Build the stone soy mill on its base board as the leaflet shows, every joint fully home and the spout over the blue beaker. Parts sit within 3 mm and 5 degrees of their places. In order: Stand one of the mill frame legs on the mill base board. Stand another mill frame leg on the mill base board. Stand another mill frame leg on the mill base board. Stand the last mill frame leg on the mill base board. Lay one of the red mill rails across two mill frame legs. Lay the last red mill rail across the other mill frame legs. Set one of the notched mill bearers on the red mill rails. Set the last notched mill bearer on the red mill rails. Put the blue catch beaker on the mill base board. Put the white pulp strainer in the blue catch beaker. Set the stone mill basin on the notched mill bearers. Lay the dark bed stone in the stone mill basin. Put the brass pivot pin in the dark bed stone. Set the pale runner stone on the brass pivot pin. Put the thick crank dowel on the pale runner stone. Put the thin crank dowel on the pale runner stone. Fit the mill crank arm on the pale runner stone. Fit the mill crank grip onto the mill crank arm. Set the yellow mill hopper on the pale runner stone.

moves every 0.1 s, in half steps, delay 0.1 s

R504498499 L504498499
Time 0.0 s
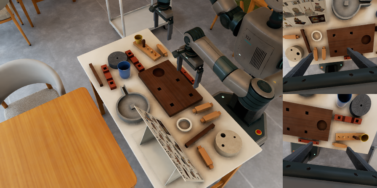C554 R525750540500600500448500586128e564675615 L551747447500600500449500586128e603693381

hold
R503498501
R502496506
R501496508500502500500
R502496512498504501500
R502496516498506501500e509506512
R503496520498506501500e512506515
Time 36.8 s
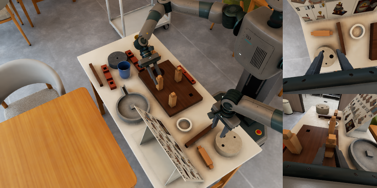C554 R519797480540557429413499450031e534738600 L585777386500600500450500586050e657700340

R501514502
R501512502
hold
hold
hold
R503500501500500500510 L502502482507490497500
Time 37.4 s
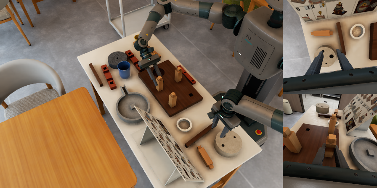C554 R519799480540557428413499450031e534739599 L585777386500600500450500586050e657700340

R503498501500500500519 L503506463516478496503
L504512443527462492500
R503492501 L504516432534450489505
R495482515 L502520428540442487500
R485470534 L501524431542438486500
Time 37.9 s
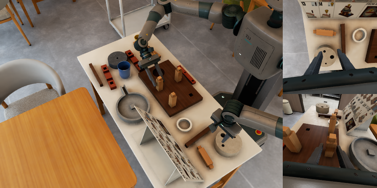C554 R519798480540557428413499450050e534739600 L585779378503599515433491574055e664707337

R476454548508500505500 L498526434544438487500e537544486
R474446555519500510500 L498526439544436487504e532546488
R479444551536500521500 L496530439544436487500e526546490
R487450544551500527500 L493532443544436485500
R491454538562500534500 L492538445544436485500
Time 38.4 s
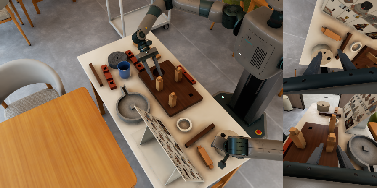C554 R515790489537567435413499450050e536731603 L585784365500589545408482534059e671716335

R495458536568500538500 L489544449544436485500
R497458537569500540500 L488552453544436487500
R501458540569500540500 L485558461544438487500
R504460539564500538500e469426430 L485566472540442487500
R508464538558500534500e472432432 L485566484536446488500
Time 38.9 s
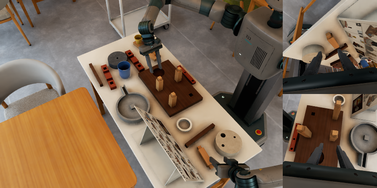C554 R514782496516595472413500450050e531717594 L582794356484573567401489487059e674728334

R512468532547500527500e477446440 L488560496529456491500
R513474527536500521500 L491548504523466493500
R512484519522500513500 L493532505
hold
L497504503502496499500
